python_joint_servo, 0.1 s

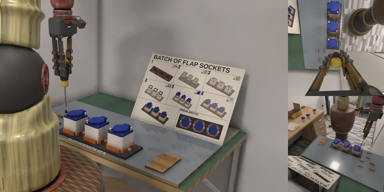R joints -39 17 24 85 0 54 -57, 505 383 256, 0 0 -100, -100 -10 0, 31. Torso joints 280. Camera -309 -507 559, 79 53 -31, 57 -82 5
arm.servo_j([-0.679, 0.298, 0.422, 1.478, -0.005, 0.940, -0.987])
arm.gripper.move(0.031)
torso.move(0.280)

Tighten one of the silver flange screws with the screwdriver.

arm.servo_j([-0.679, 0.293, 0.424, 1.483, -0.006, 0.937, -1.481])
arm.gripper.move(0.022)
